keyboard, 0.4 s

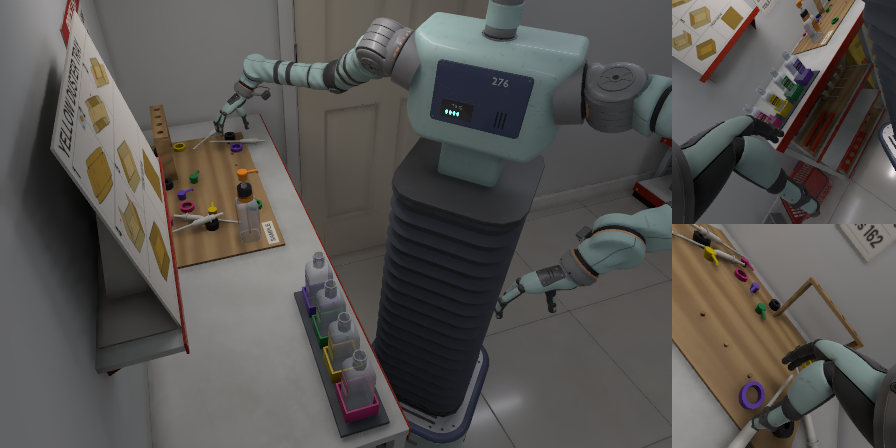R -316 797 1389, 0 100 0, -88 0 -47, 72, tips 13 -3 105, 18 82 105, 3 82 105. L 356 696 580, 0 100 0, 100 0 4, 81, tips 13 10 103, 18 -89 104, 3 -90 105. Base. Camera 879, 1 65 76, 100 -1 0

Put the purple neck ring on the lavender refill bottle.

R> f9 s1 x6 thumb 0 5 0 index 0 -6 0 middle 0 -5 0
